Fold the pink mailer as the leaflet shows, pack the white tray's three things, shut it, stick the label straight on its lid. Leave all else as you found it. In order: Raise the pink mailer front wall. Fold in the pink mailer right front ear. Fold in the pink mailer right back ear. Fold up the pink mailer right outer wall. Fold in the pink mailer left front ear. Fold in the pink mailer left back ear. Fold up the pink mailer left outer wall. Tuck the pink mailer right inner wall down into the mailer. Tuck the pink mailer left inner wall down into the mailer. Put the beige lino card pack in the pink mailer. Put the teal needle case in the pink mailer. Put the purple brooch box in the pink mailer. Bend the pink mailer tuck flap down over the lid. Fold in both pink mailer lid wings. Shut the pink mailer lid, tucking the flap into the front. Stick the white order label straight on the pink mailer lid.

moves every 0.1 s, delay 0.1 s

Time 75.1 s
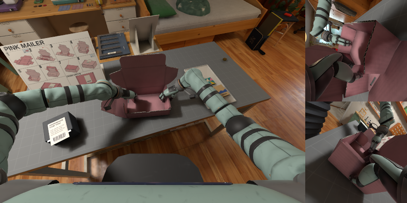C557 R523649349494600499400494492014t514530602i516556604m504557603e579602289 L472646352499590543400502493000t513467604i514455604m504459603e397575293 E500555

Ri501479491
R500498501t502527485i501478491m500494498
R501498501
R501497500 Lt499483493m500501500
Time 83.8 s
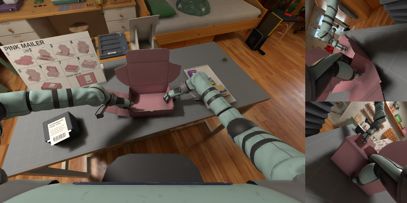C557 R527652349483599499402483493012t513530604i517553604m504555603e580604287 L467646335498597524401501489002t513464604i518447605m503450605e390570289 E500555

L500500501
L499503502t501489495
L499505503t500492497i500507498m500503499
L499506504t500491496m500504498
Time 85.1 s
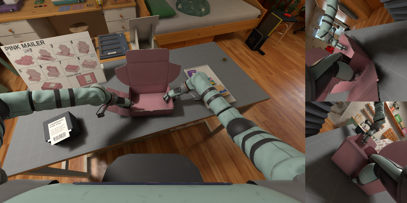C557 R527652350483599499402483493011t513530604i517553604m504555603e580604288 L468647337499597525401502489000t514461602i518451604m504452604e392571291 E500555

L502506503
L501506503
L500506503
hold
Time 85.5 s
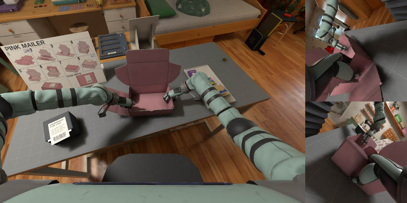C557 R527652350483599499402483493011t513530604i517553604m504555603e580604288 L469647338499597525401502489000t514461602i518451604m504451604e392572291 E500555

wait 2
Rt503508498i500495499m499500500
Rt503507498i500497499m499501500
Rt502506499m499502501
Rt502505499i500498500
Rt503505499m500502502
hold
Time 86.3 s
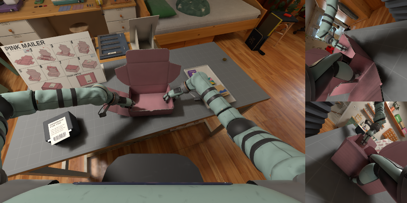C557 R527652350483599499402483493013t513530604i517554605m503556604e580604288 L469648338499597525401501489000t513462602i518451604m504451605e393572291 E500555

Rt502504499i500499500
hold
Rt501507498i500497499m500499500
Rt501512496i500494498m500498499 Lt502486494m500507497
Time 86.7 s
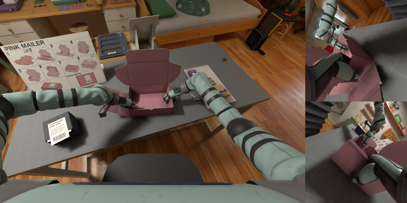C557 R527652350483599499402483493013t513530604i517554605m503558605e580604287 L469648338499597525401501489000t513461602i518451604m504451605e393572291 E500555

Rt501513496i500494498m500498499
Rt502513495i500494498m500497499
R499503498
hold
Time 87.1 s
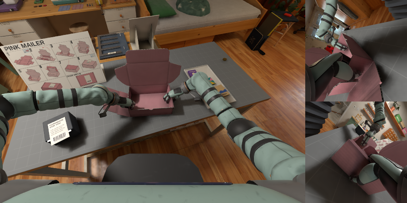C557 R528652349483599499402483493009t513531604i518551604m504555604e580604287 L469648338499597525401501489000t513461603i518451604m503451605e393572291 E500555

Rt502512496
L499499500
hold
hold
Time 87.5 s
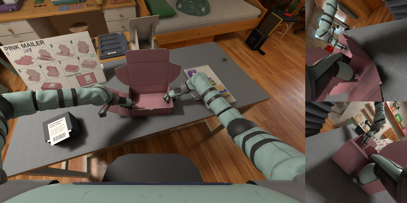C557 R528652349484599499402483493007t513532603i518550604m504554604e580604287 L469648338498597525401501489000t513461603i518451604m503451605e392572291 E500555

hold
L500499499
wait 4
Lt501492496i499505498m500504498
Lt500499500i500501500m500501500
Lt500501500i500499500m500499500
Lt500501500i500498500m500498500
Lt500502500i500498500m500498500
Lt500502500i500497500m500497500
Lt500513501i500491501m500493500
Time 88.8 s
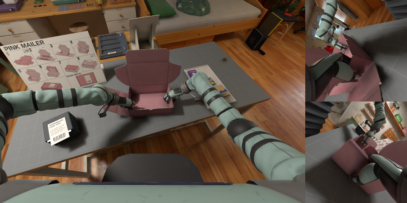C557 R528652349483599499402483493007t513532603i518550604m504554604e581604286 L469648338498597525401501489002t513464603i518449604m503449606e393572290 E500555

Rt502512496 Lt500515501i500490501m500492500
Lt500513501
Li500498500
Li500501500
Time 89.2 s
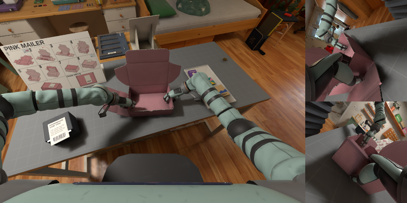C557 R528652349483599499402483493007t513533604i518550604m504554604e581604286 L469648338498597525401501489025t513477604i518439605m503441606e393572290 E500555

Lt500503500
L500497502501500500500t500503500
L502493506502500500500t500504500
L503492510504500500500t500502500
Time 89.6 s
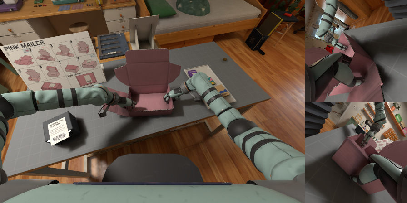C557 R528652349484599499402483493007t513533604i518550604m504554604e581604286 L469648338498597525401501489028t513480604i518440605m503440606e393572290 E500555

L502494514506500501500t500500501
L500496517506500501500t500499500
L499498518506499500500
L499499517507499500500
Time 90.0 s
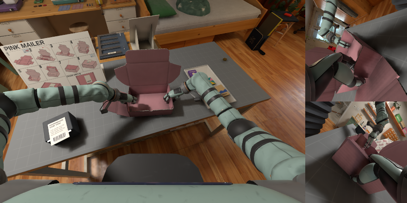C557 R528652349484599499402483493007t513533604i518550604m504554604e581604286 L470645345497595532401501489029t513482605i518440605m503440606e394572292 E500555

L498499517506500501500
L498499513504500501500
L500499506
hold
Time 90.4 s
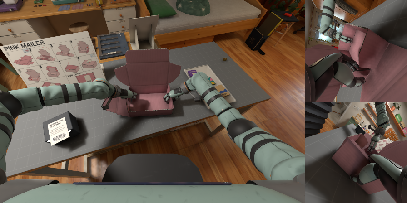C557 R528652349484599499402484493007t513533604i518550604m504554604e581604286 L469645352497592540401501489028t513481604i518440605m503440606e396573293 E500555

hold
hold
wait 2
L499499498
hold
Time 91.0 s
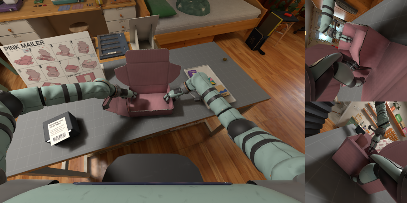C557 R528652349484599499402484493007t513533604i518550604m504554604e581604286 L469645353497592540401501489028t513481604i518440605m503440606e396573293 E500555

hold
Lt500498500i500502500m500503499
Rt502511496i500497499 Lt500496500i500504500m500506499
Lt500496500i500504500
Rt502510496 Lt500496500i500504500m500504500
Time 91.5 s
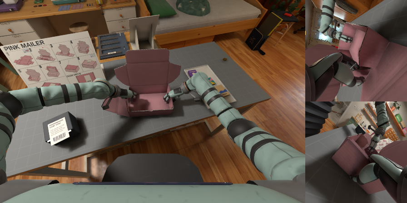C557 R528652349484599499402484493007t513533604i518551604m504554604e581604286 L469645352497592540401501489023t513479604i518443605m503444605e396573293 E500555

Lt500496500i500504500m500504500
Li500504500m500504500
Ri499497500 Lt500497500i500505500m500504500
Lt500496500i500505500m500504500
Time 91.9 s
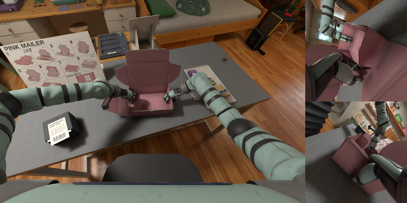C557 R528652349484599499402484493007t513533603i518551604m504554604e581604286 L469645352497592540401501489014t513475604i518448605m503449605e396573293 E500555

Lt500496500i500505500m500504500
Rt501510497i500497499 Lt500496500i500505500m500504500
Lt500496500i500505500m500504500
Lt500496500i500505500m500505500
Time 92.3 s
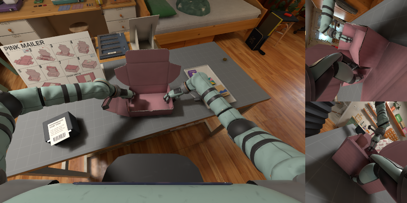C557 R528652349484599499402483493007t513533604i517550604m504554604e581604286 L469645352497592540401501489003t513470604i518454606m503454605e396573293 E500555

Lt499496500i500504500
Lt500497499i500502499m501501500
Lt501492496i499504497m501501498
Lt501488495i499506496m501503497
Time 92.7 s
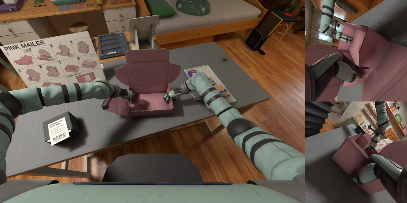C557 R528652349484599499402483493007t513533604i517551604m504554604e581604286 L469645352497592540401501489000t513469605i518457606m503455606e396573293 E500555

hold
L501501498i500507497m500504498
L501504496
L500505495
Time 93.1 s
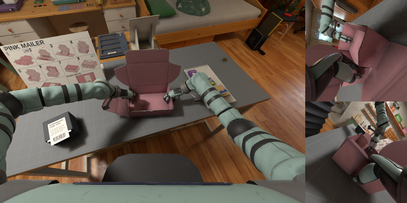C557 R528652349484599499402483493007t513533604i517551604m504554604e581604286 L469646352497591540401501489000t513468604i518457605m504456604e396573293 E500555

L500507495
R499505499 L500505496
R500507499
R500509500 Lt503489497
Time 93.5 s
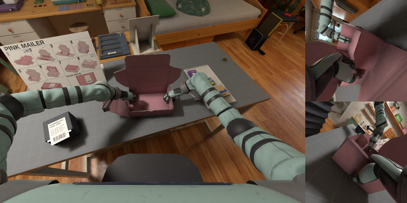C557 R528652349483599499402483493007t513533604i517551604m504554604e580604287 L469648351497591540401501489000t512468604i518457605m503456604e396575292 E500555

R500512500i500496498
R501514500
R501516501i500496499
Lt505489496
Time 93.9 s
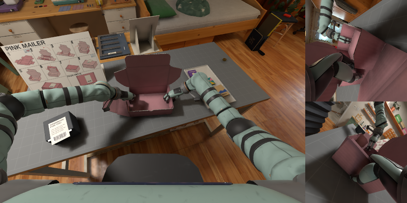C556 R528653351483599500402483492007t514533604i517550604m504554604e580604289 L469648352497591541401501489000t511467604i518457605m503455605e397575294 E500555

R501516500
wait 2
R501511500
R501505500
R501504500
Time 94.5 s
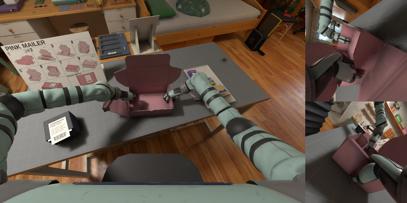C556 R528652350484599499402484492007t514533604i518551604m504554604e580604288 L469648352497591541401502489000t511467604i518457605m503455605e397575293 E500555

Lt506489496
hold
hold
R500503500499499501500
R500502500t501517492i500491496m500497499
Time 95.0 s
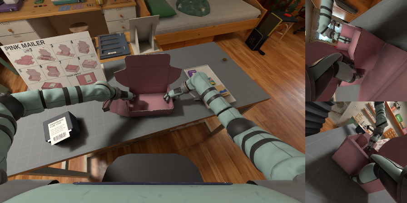C557 R528652350484599499402484492007t514533604i518551605m504554604e580603288 L469648351497591540401501489000t512467604i518457605m503456604e396575293 E500555

Rt503527485i499484493m500494498
R500502500t503529484i499483492m500494498
Rt503529484i499482492m500494498
hold
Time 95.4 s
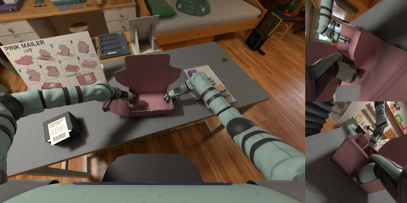C557 R528652350484599499402484492004t514534603i517550604m503552603e580603287 L469648351497591540401501489000t513467604i518457605m503456604e396575293 E500555

Rt504529483i501482492
hold
L500499500
hold
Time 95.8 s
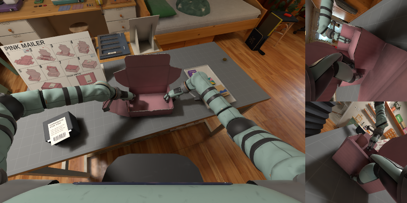C557 R528652350484599498402484492004t513534603i514550604m503551603e580603288 L469648351497591540401501489000t513467604i518457605m503456604e396575293 E500555

hold
hold
L500499500
Lt506489496
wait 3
Lt502495499i499503499m500502500
Lt500501500i500499500m500499500
hold
Lt500501500i500499500m500498500
Lt500502500i500498500m500498500
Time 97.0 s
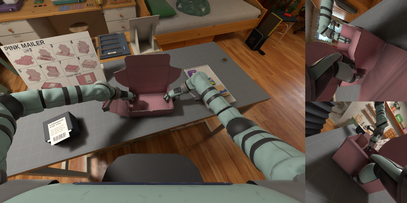C557 R528652350484599498402484492004t513534603i515550604m503551603e580603287 L469647351497592540401501489001t513469604i518455605m503455605e396575293 E500555

Lt500503500i500496500m500496500
Lt500509500i500489500m500490500
Lt500514500i500484500m500486500
Rt503528484i502481491 Li500486500m500488500
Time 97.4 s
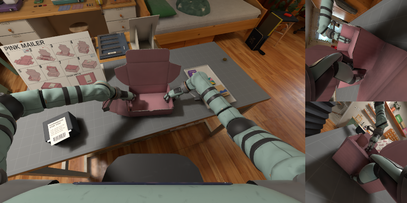C557 R528652350483599498402483492004t513535603i514550604m503551603e580603287 L469647351497592540401501489010t513473604i518451605m503449605e396575292 E500555

hold
Li499497500m500497500
Ri498482492
Lt500502500
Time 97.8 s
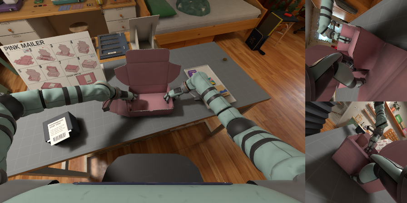C557 R528652350483599499402483492004t513535603i519550604m503551603e580603287 L469647351497592540401501489034t513484604i518437605m503437605e396575292 E500555

hold
L498497497499500500500
L495495494498500499500
L493494491497500499500
L493495487496500500500
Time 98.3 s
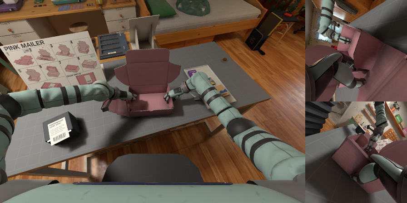C557 R528652350483599499402483492004t513535603i519550604m503551603e580603287 L468647350497592539401502489034t513484604i517437605m503437605e395573292 E500555

L495497485495500500500
L498499484494500499500t499502501
L502499484494500499500
L505499485495499500500
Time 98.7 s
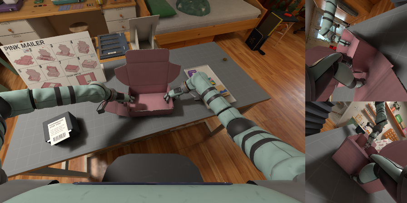C557 R528652350483599499402483492004t513535603i519550604m503551603e580603287 L466646343498595532401502488035t513485604i517437605m503437605e392571290 E500555

L506500485495499500500
L507500485496500500500t501499500
L505500489
L503499496499500500500
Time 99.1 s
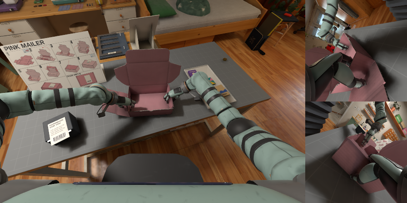C557 R528652350483599499402483492004t513535603i519550604m503551603e580603287 L468646337498597525401501488036t512486605i517437605m503437605e391571289 E500555

hold
hold
Rt504528484 Lt500498499
Rt503523488i498486494m500496498 Lt500493499i500505500m500504500
Rt502519492i499489496m500498499
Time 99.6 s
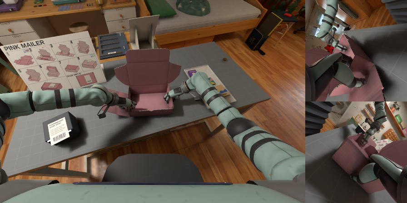C557 R528652350483599499402483492004t513534603i518550604m503551603e580603287 L469646336498597524401501488032t513483604i517438605m503438605e391571290 E500555

Rt502515493i499491496m500499499 Li500505500m500504500
Rt501513495i500492497 Lt500497500i500505500m500504500
Rt501512496i499493498m501500500 L500499499t500497500i500505500m500504500
Rt501511496i500494498 Lt500497500i500505500m500504500
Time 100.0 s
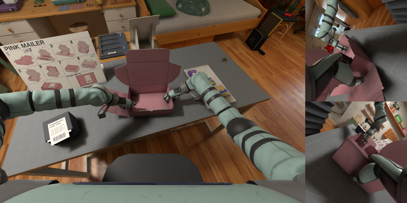C557 R528652350483599499402483492005t513534604i518551605m503552603e580603287 L469646336498597524401501488021t513478604i517445605m503444605e391571290 E500555

Rt501510496 Lt500497500i500505500m500504500
Lt500497500i500505500m500504500
Rt501509497i500495498 Lt500497500i500505500m500504500
Rm499500500 Lt500496500i500505500m500504500
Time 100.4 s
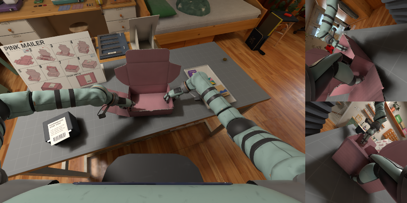C557 R528652350483599499402483492006t513533604i518551605m504553603e580603287 L469646336498597524401501488013t513475604i517450605m503448605e391571289 E500555

Rt501509497 Lt500496500i500505500m500504500
Lt500496500i500506500m500504500
Lt500496500m500504500
Rt501508497 Lt500496500m500504500
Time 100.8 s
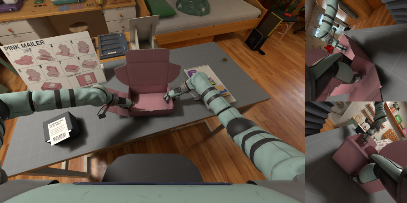C557 R528652350483599499402483492006t513533604i518551604m503553604e580603287 L469646336498597524401501488003t513471604i518456606m503453605e391571289 E500555

Ri499496499m501501501 Lt500501500m500505500
Lt500497499i500505499m500499500
Lt500493497i500507497m500500499
Lt501488496i499509496m500501498
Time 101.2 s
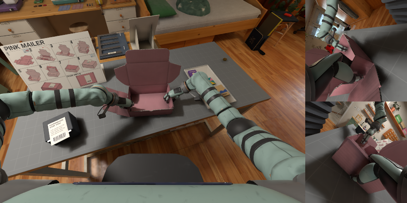C557 R528652350483599499402483492007t513533604i517551605m504554604e580603287 L469646336498597524401501488001t513470604i518457606m503456605e391571289 E500555

L500500501
L500503502t501490497
L500504503
L500505503i499509497
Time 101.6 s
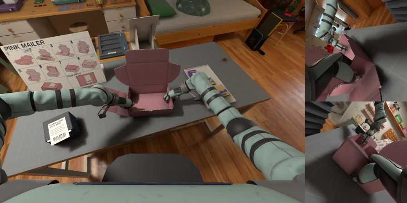C557 R528652350483599499402483492007t513533604i517551605m504554604e580603287 L469647337498597524401501488000t513468604i517457605m503457603e392572290 E500555

L500504503
R501502499500499500500
Ri500495498
hold
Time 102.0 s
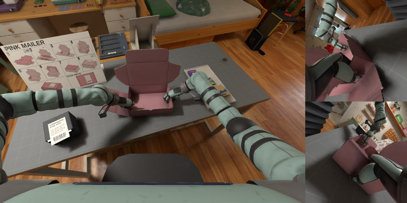C557 R528652350484599499402484491007t513533604i517551605m504554604e580603288 L469648338498597524401501488000t513468604i517457606m503457603e393572291 E500555

L499502500
Ri500495499
L499503501t501488495i500512495m500502499
L499504502t501487495i500513494
